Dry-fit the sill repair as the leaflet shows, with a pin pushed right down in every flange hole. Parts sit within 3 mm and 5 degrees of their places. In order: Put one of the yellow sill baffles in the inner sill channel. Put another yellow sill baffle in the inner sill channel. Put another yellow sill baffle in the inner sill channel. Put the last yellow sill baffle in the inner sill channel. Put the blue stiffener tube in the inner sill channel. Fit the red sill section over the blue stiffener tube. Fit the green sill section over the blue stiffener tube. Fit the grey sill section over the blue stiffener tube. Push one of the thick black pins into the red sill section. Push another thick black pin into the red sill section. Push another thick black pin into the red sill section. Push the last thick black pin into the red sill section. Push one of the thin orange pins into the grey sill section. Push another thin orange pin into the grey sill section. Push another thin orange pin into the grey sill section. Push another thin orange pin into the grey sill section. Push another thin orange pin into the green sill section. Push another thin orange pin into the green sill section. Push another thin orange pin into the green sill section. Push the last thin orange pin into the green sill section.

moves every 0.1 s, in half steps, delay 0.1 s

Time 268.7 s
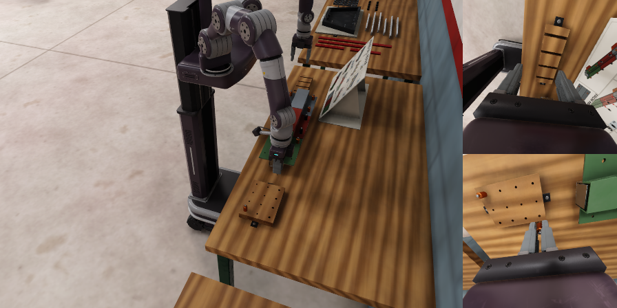C543 R535720454500600499536501593012e515604484 L583714643500600500593500464068e567589640

R566500605
R557502593
R547504575
R530514550
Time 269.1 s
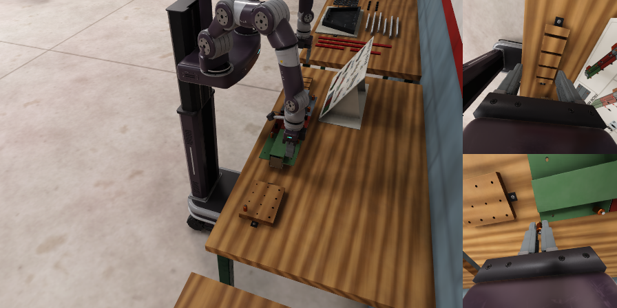C543 R550721476500600499536501593012e527601498 L583714643500600500593500464068e567589640

R516520527
R507516511
hold
hold
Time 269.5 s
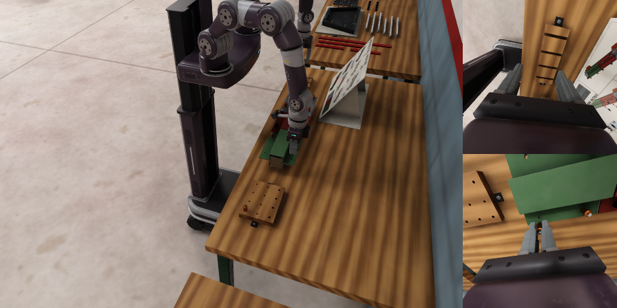C543 R552724480500600500536500593012e530603499 L583714643500600500593500464068e567589640

hold
hold
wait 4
R494504501
R490512501
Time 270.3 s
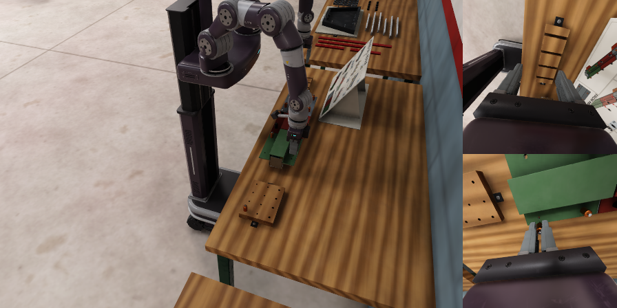C543 R552724480500600500536500593012e530603499 L583714643500600500593500464068e567589640

R493520500
R496522500
R497518501
R497510501
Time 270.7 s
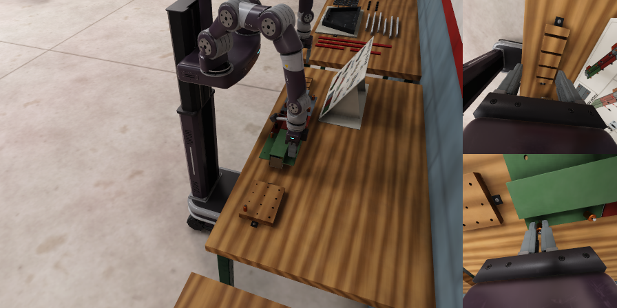C543 R551728480500600500536500593012e531606498 L583714643500600500593500464068e567589640

hold
hold
hold
hold
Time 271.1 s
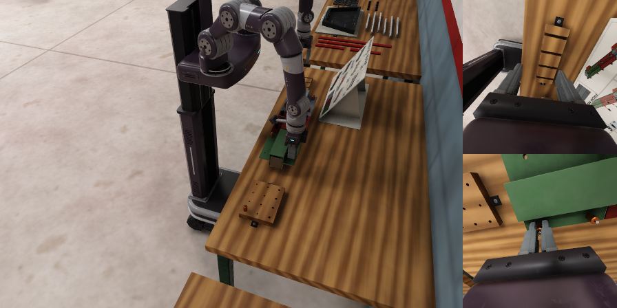C543 R551729480500600500536500593012e531607498 L583714643500600500593500464068e567589640

R500508500
R500514500
R497510501
R497502501500500500511
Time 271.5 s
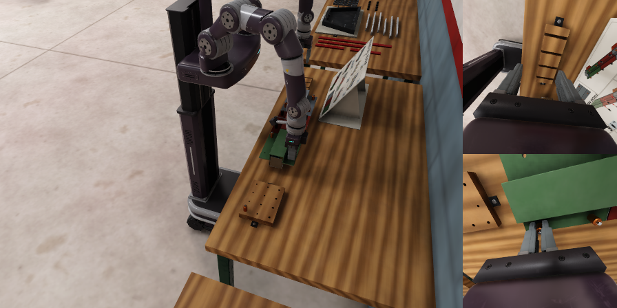C543 R551731480500600500536500593012e532609497 L583714643500600500593500464068e567589640

hold
hold
hold
R497494501
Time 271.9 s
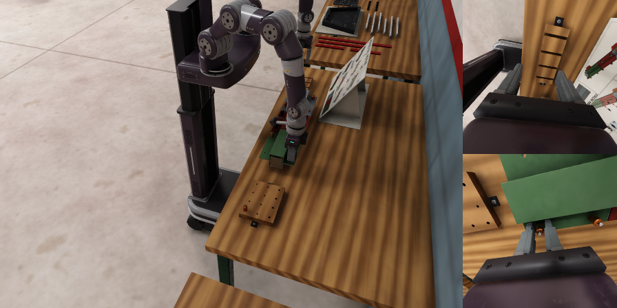C543 R551732480500600500536500593023e532609497 L583714643500600500593500464068e567589640

R497474501
R497446501
R493412493
R481394481
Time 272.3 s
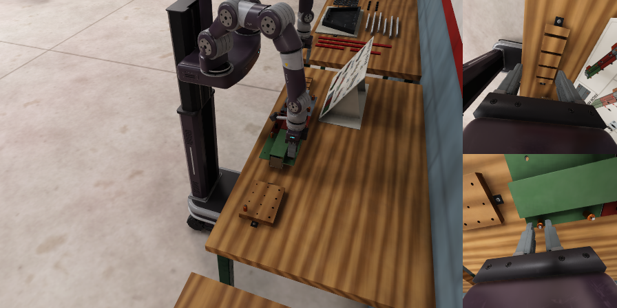C543 R551721479500600500536500593023e528600500 L583714643500600500593500464068e567589640

R454420452
R429458425500500500503
R418486406
R412496400
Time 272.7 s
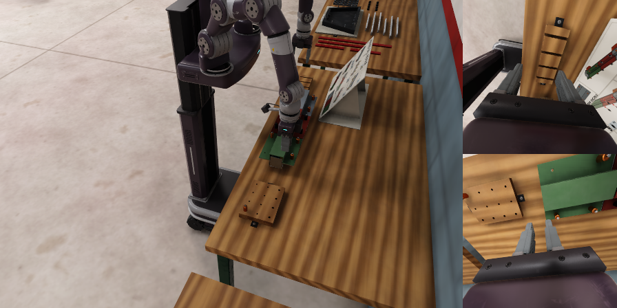C543 R540709468501600500536500593026e519592497 L583714643500600500593500464068e567589640

R409500400
R410498403
R411498401
R411500404
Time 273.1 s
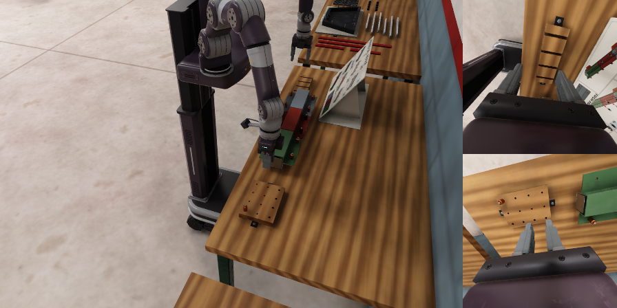C543 R520709444501600501536499593026e504596483 L583714643500600500593500464068e567589640

R417512407499500502503
R425526417
R449546446
R474562474
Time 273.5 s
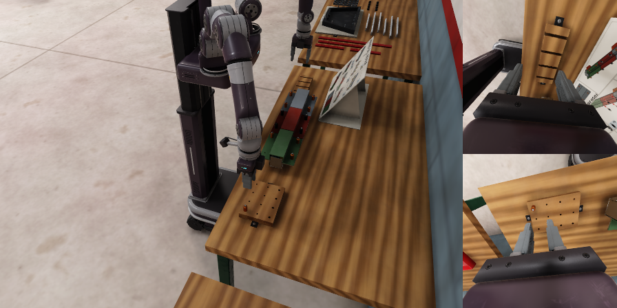C543 R506713428501600501536499593029e496603475 L583714643500600500593500464068e567589640

R489570491
R495570497
R496560500
R496548502
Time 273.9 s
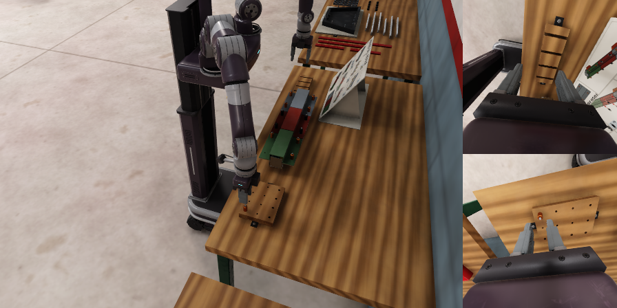C543 R504728426500600501536499593029e495615469 L583714643500600500593500464068e567589640

R496528502
hold
hold
hold
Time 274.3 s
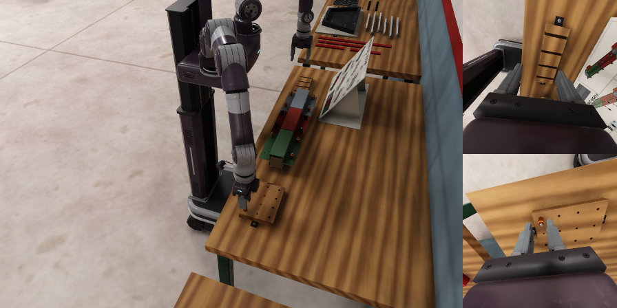C543 R503733426500600500536499593029e495621468 L583714643500600500593500464068e567589640

hold
hold
R502522504
R504544505499500502494
R501542506
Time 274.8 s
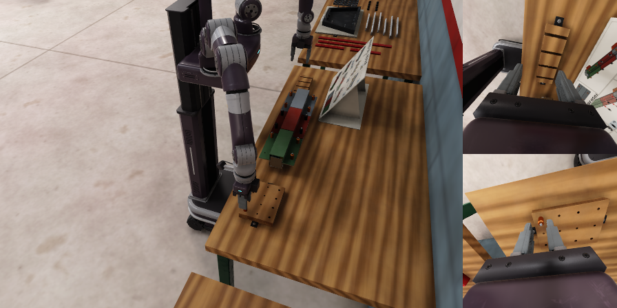C543 R504735426500600500536500593029e496622468 L583714643500600500593500464068e567589640

R498524503
R499508502498500499500
R499500502498500499477
hold
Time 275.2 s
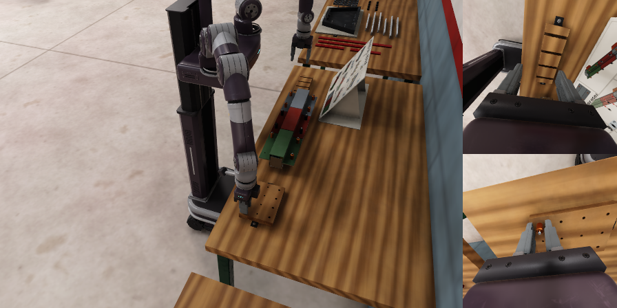C543 R504742426500600500536500593012e496628467 L583714643500600500593500464068e567589640

hold
hold
R499492502
R498468503
R500440507
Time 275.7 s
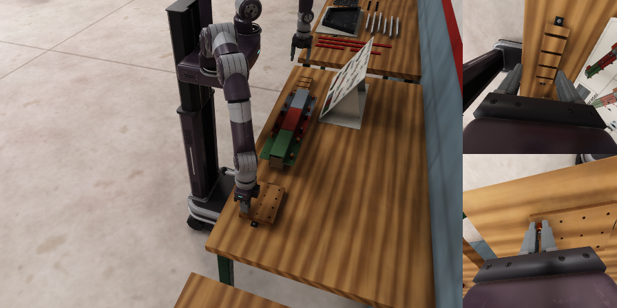C543 R504741426500600500536500593012e496627467 L583714643500600500593500464068e567589640

R509414531
R520404562
R534426597
R542460621
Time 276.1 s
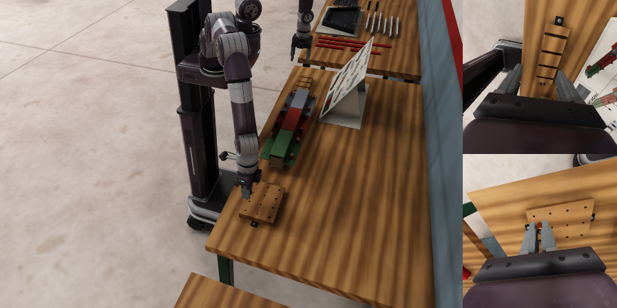C543 R507723435500600498536502593012e499606476 L583714643500600500593500464068e567589640

R545484632
R545496635503500499500
R545500635
R546500633
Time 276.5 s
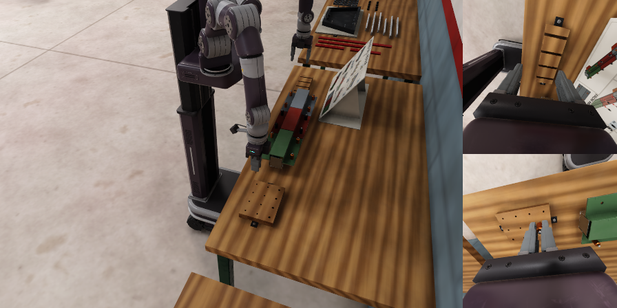C543 R516720459499600499536502593012e505599485 L583714643500600500593500464068e567589640

R540500620
R534504604
R522514573
R511522542
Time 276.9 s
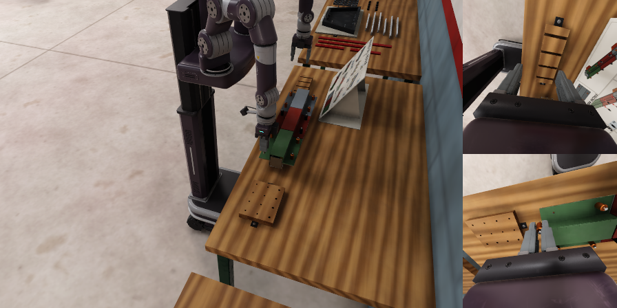C543 R525721484499600499536501593012e515595497 L583714643500600500593500464068e567589640

R504516519
R500506507
hold
hold
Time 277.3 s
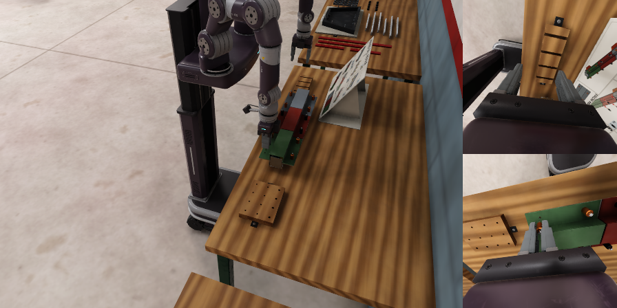C543 R527724489500600500536500593012e519598499 L583714643500600500593500464068e567589640

hold
hold
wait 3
R494504501
R493510503
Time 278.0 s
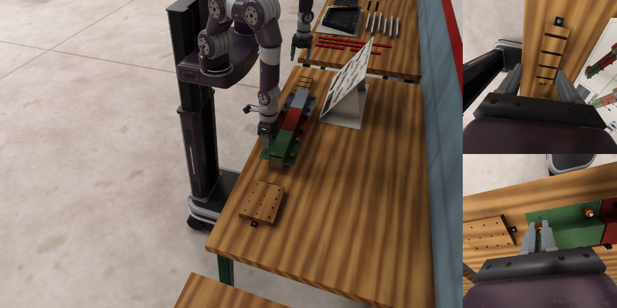C543 R527724489500600500536500593012e519598499 L583714643500600500593500464068e567589640

R495518504
R496520502
R497516501
R498510499
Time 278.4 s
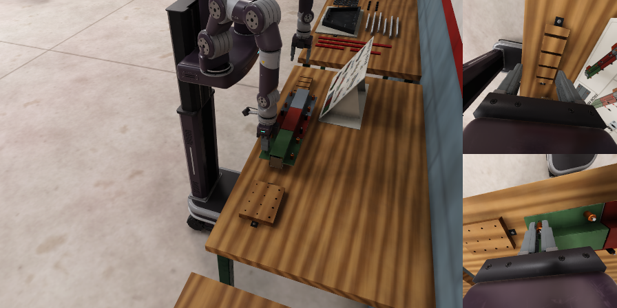C543 R526727490500600500536500593012e519601498 L583714643500600500593500464068e567589640

hold
hold
hold
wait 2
R498500499
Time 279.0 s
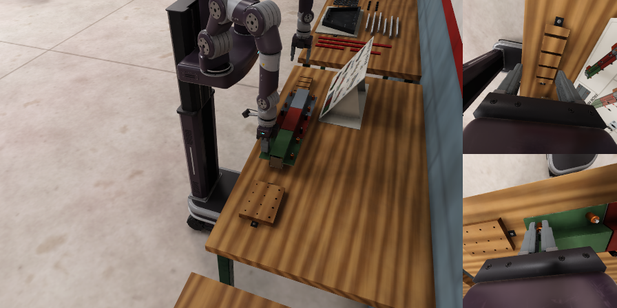C543 R526729490500600500536500593012e519602498 L583714643500600500593500464068e567589640

hold
hold
hold
R498506499
R498514499
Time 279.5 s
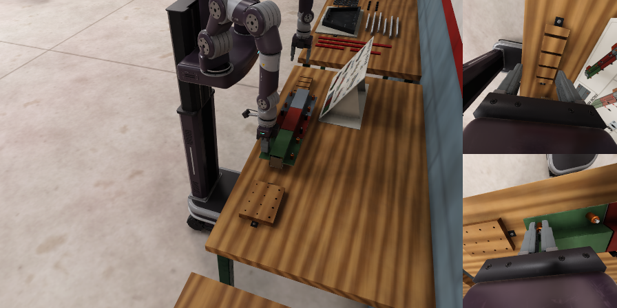C543 R526729490500600500536500593012e520603498 L583714643500600500593500464068e567589640

R498510499
R498504499500502500511
hold
R498502499500500500500
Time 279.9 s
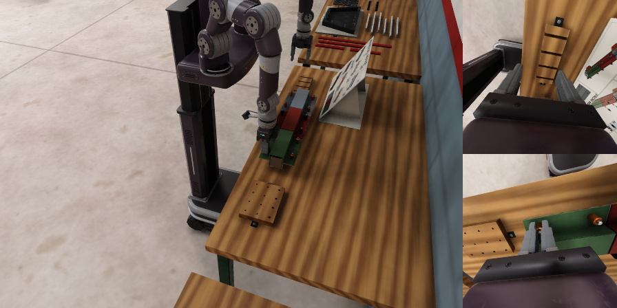C543 R526731490500600500536500593013e520605498 L583714643500600500593500464068e567589640

R498498499
R497494501
R497476501
R497450501
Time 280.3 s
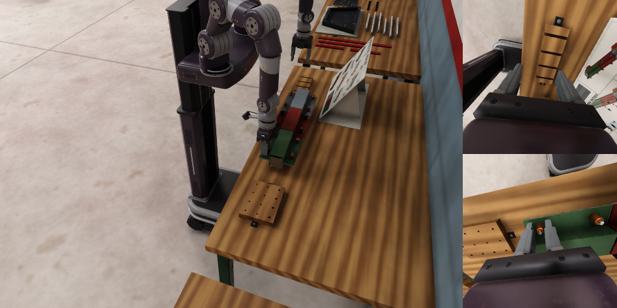C543 R526731489500600500536500593023e519605498 L583714643500600500593500464068e567589640

R496418495
R493398484500500500524
R484400462
R475418442500500500536
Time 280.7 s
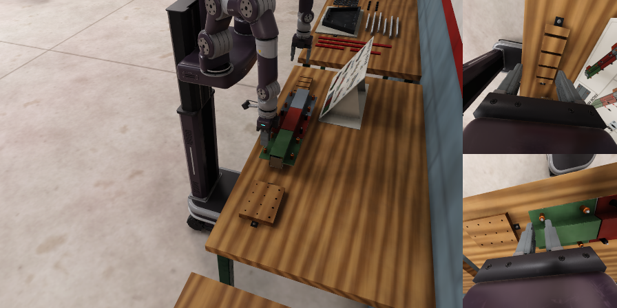C543 R525713487500600499536501593040e511587504 L583714643500600500593500464068e567589640

R475450442
R480478452
R488494471
hold
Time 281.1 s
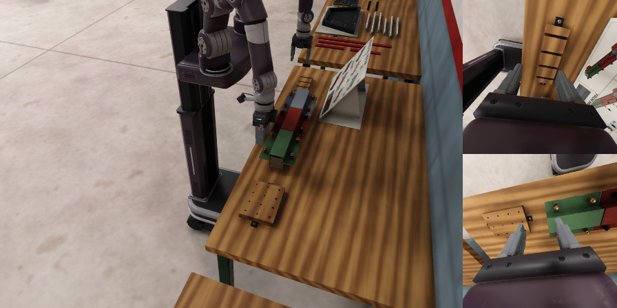C543 R521704477500600499536500593060e505583502 L583714643500600500593500464068e567589640

hold
hold
hold
hold
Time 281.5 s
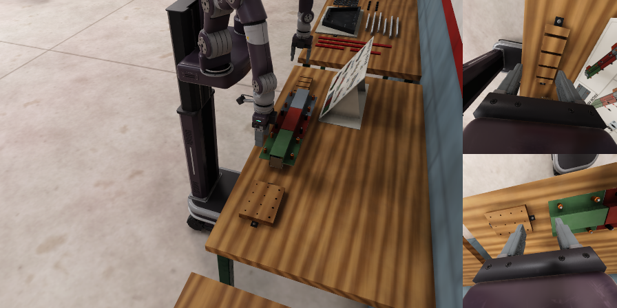C543 R521704475500600499536501593060e505584502 L583714643500600500593500464068e567589640

R499500502
hold
hold
hold
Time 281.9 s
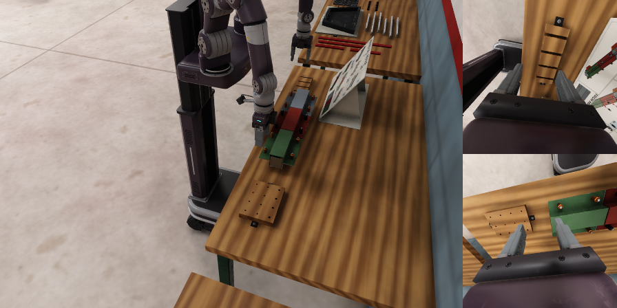C543 R521704475500600499536501593060e505584502 L583714643500600500593500464068e567589640

hold
hold
hold
